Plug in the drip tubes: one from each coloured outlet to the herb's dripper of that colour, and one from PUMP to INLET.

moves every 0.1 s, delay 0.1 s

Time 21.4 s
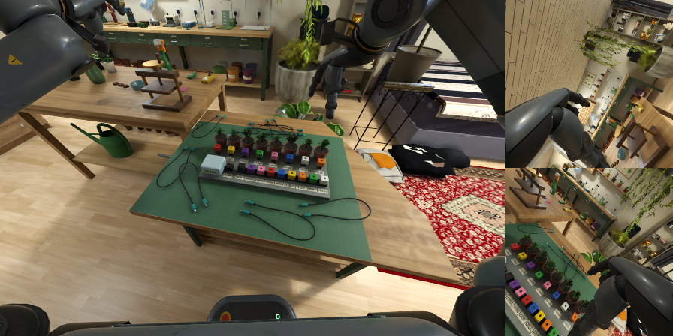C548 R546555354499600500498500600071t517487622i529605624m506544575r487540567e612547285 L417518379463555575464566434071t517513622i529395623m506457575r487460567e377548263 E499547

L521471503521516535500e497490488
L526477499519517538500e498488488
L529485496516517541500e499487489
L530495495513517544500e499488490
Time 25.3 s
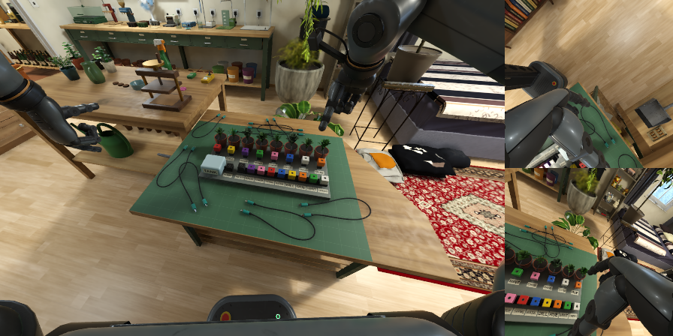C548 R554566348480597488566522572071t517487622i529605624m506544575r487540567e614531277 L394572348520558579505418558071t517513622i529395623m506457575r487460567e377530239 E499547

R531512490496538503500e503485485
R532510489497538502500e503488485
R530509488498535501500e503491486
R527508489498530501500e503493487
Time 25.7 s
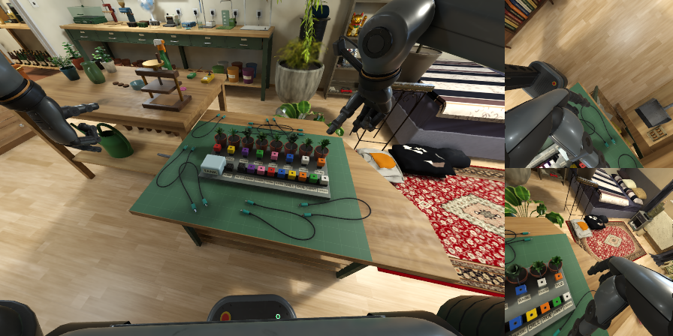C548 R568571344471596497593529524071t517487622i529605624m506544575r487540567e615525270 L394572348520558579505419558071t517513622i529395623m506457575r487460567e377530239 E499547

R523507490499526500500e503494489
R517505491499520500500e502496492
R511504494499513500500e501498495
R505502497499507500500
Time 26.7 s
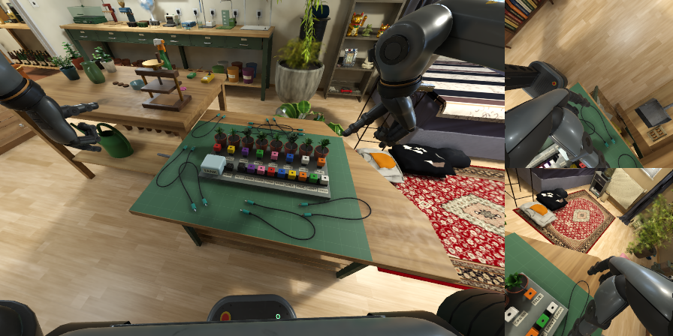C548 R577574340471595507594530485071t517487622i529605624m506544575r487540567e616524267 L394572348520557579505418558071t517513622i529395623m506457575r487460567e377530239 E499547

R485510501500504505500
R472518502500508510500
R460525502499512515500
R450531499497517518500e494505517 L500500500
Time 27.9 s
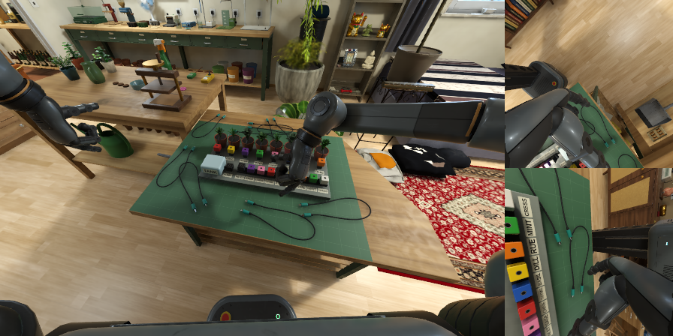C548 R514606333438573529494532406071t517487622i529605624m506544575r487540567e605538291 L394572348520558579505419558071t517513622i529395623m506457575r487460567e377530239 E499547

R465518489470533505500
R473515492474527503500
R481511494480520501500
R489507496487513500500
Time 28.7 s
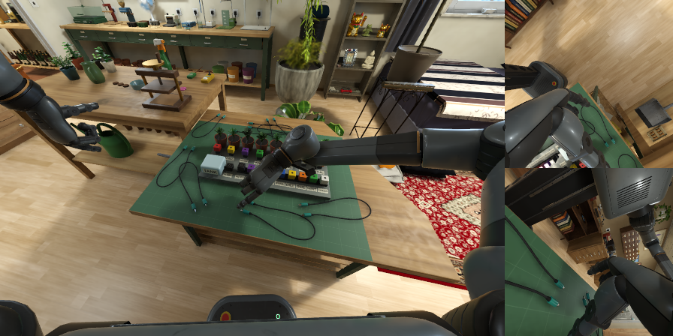C548 R498616328447583521444484419071t517487622i529605624m506544575r487540567e602547295 L394572348520557579505418558071t517513622i529395623m506457575r487460567e377530239 E499547

Rt500501500i500497501
Rt500506502i499488502
Rt500512502i499484499
Rt500514502i499487497
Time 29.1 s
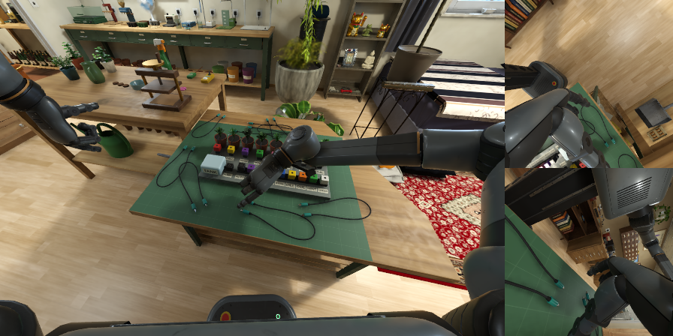C548 R498616328447582521444484419063t517490623i528597625m506544575r487540567e603547295 L394572348520557579505418558071t517513622i529395623m506457575r487460567e377530239 E499547

Rt500510499i499490490
Rt500508494i499489486
Rt500509488i499489488
Rt500511485i499490494
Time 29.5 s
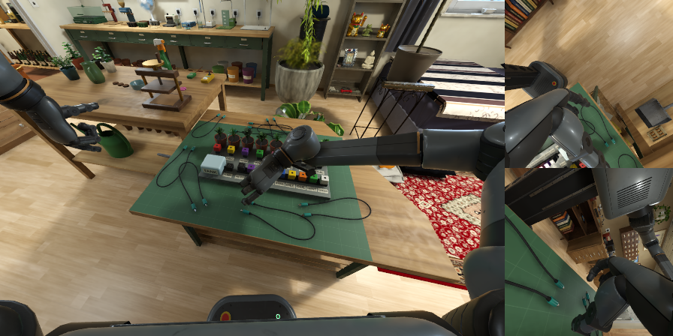C548 R498616328447582521444484419039t517506621i527579612m506544575r487540567e603547295 L394572348520557579505418558071t517513622i529395623m506457575r487460567e377530239 E499547

Rt500510489i499490499
Rt500511495i499488500
Rt500510499i500495500
Rt500511499i499494499
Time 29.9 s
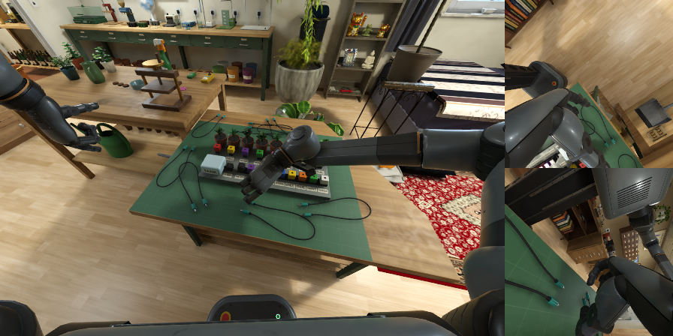C548 R498616328447582521444484419019t517520608i526565609m506544575r487540567e602547295 L394572348520557579505418558071t517513622i529395623m506457575r487460567e377530239 E499547

Rt500508500i500497500
Ri500499500
Rt501503497i500492496m500499499r500500499
Rt500498499i500499500m500499500r500501500
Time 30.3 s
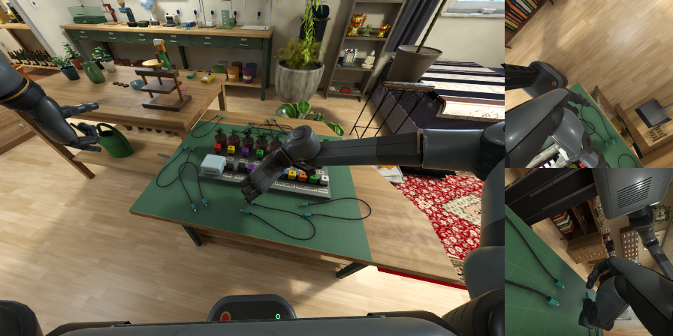C548 R498616328447582521444484419007t517529608i525562609m506544575r487540567e603547295 L394572348520557579505418558071t517513622i529395623m506457575r487460567e377530239 E499547

Rt500501500r500500501
Rt501508498i500494498m500500499r500500499
Rt500502501i500501501m500501500r500499500
Ri500503501
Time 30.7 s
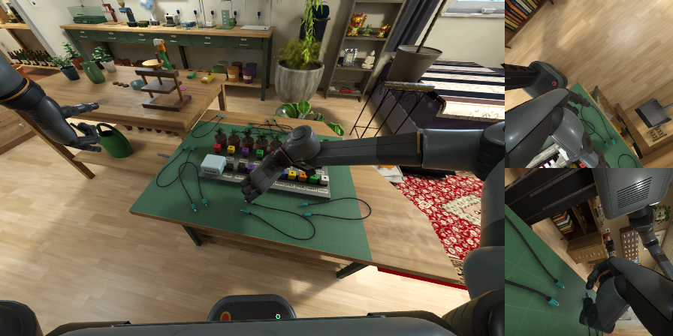C548 R498616328447582521444484419000t518533606i525557607m506543574r487540566e603547295 L394572348520557579505418558071t517513622i529395623m506457575r487460567e377530239 E499547

Rm500500501r500500501
hold
hold
R511507504500502500500
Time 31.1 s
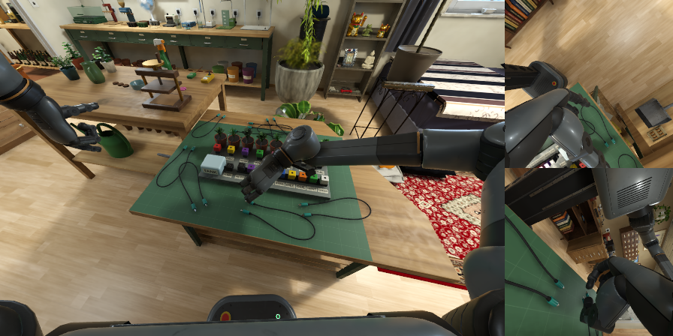C548 R498616328447582521444484419005t517531608i525562609m506544575r487540567e603547295 L394572348520557579505418558071t517513622i529395623m506457575r487460567e377530239 E499547

R520516508500504500500
R516523508
R506526504e498510503
R500522501
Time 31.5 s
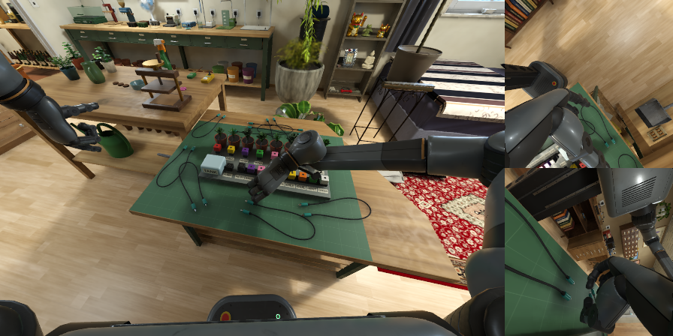C548 R504623331448582522441484421005t517531608i525562609m506544575r487540567e604551294 L394572348520557579505418558071t517513622i529395623m506457575r487460567e376530239 E499547

R499515500
R499511497
R499509496
R499508497
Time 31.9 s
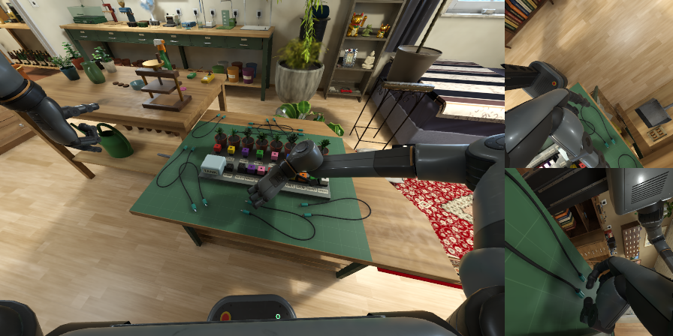C548 R504630330448582522441485421005t517531608i525562609m506544575r487540567e603554295 L394572348520558579505418558071t517513622i529395623m506457575r487460567e377530239 E499547

R500507499
R500505500
hold
hold
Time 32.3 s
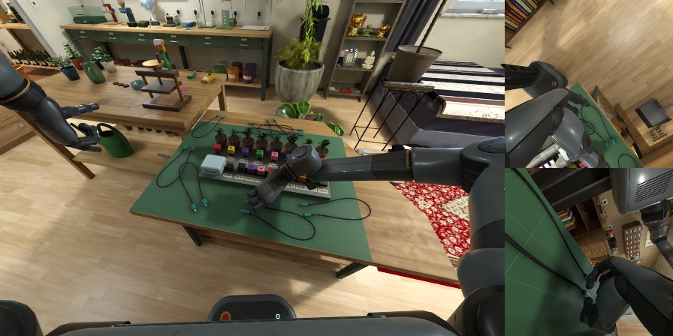C548 R504633329448583522441485421005t517531608i525562609m506544575r487540567e603555295 L394572348520558579505418558071t517513622i529395623m506457575r487460567e377530239 E499547

hold
R500501500
R500503500
hold
hold
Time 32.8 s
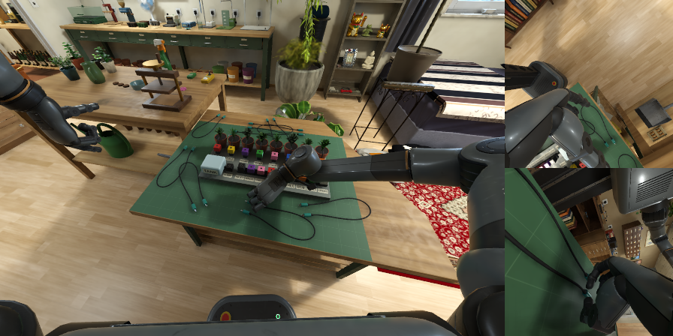C548 R504634330448582523441485421005t517531608i525562609m506544575r487540567e603556295 L394572348520557579505418558071t517513622i529395623m506457575r487460567e377530239 E499547

hold
R500501500
R500503500
hold
hold
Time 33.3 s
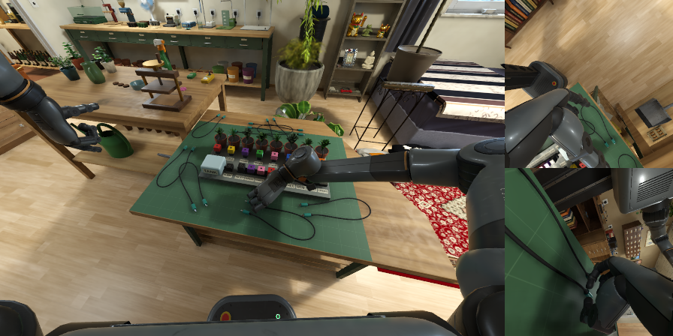C548 R504635330448582522441485421005t517531608i525562609m506544575r487540567e603556295 L394572348520557579505418558071t517513622i529395623m506457575r487460567e377530239 E499547

hold
R500502500
R500503500
hold
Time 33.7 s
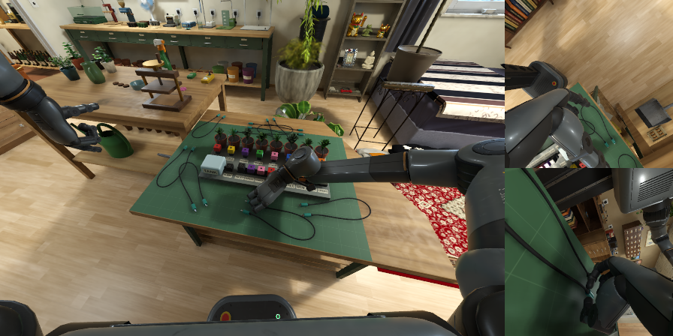C548 R504635330448582522441485421005t517531608i525562609m506544575r487540567e603557295 L394572348520557579505418558071t517513622i529395623m506457575r487460567e377530239 E499547

hold
hold
hold
R493500501
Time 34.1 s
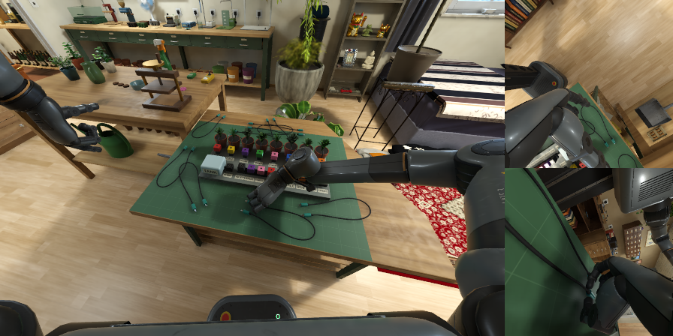C548 R504635330448582523441485421005t517531608i525562609m506544575r487540567e603557295 L394572348520557579505418558071t517513622i529395623m506457575r487460567e377530239 E499547

R486500503
R489499502
hold
hold
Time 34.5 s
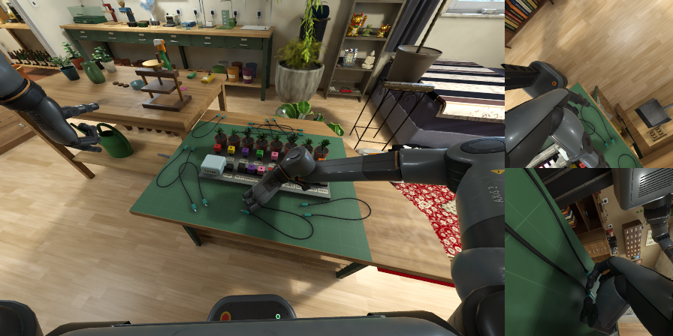C548 R500635330448583522441485421005t517531608i525562609m506544575r487540567e600557297 L394572348520558579505419558071t517513622i529395623m506457575r487460567e377530239 E499547

hold
R500500500
Rt500505500i500497500
Rt500507500i500495500
Ri500495500
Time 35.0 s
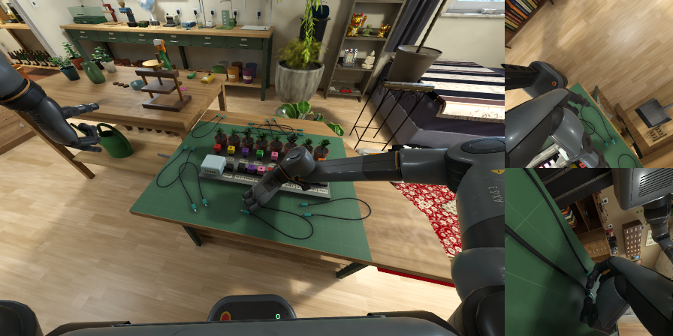C548 R500635330448582523441485421002t517533608i525560609m506544575r487540567e600557297 L394572348520558579505418558071t517513622i529395623m506457575r487460567e377530239 E499547

Ri500495500
Rt500502500i500495500
Rt500503500i500495500
Rt501502498i500497498r500500499
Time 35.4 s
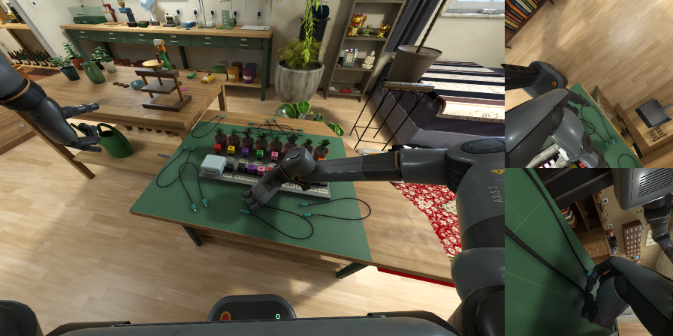C548 R500635330448582523441485421000t517538608i525555610m506544575r487540567e600557297 L394572348520557579505418558071t517513622i529395623m506457575r487460567e377530239 E499547

Ri500497497m500500498r500500498
Rt501505497i500495497m500500497r500500497
hold
Rt501506497m500500498r500501498
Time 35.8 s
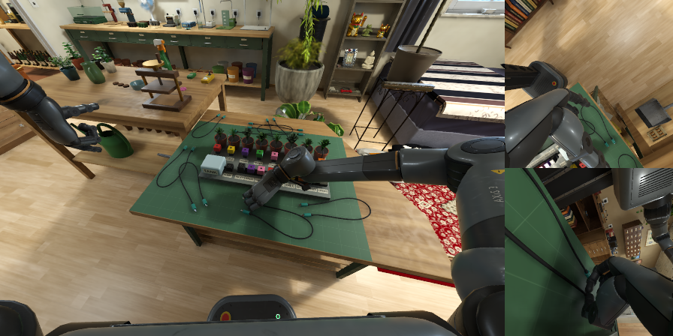C548 R500635330448582523441485421000t518537608i525553608m506544573r487540565e600557297 L394572348520558579505418558071t517513622i529395623m506457575r487460567e377530239 E499547

Rt501507497i500495498m500500498r500501498
Rt501508496m500500498
Rt501506497i500496498
Rt500499500i500501500m500500502r500499502
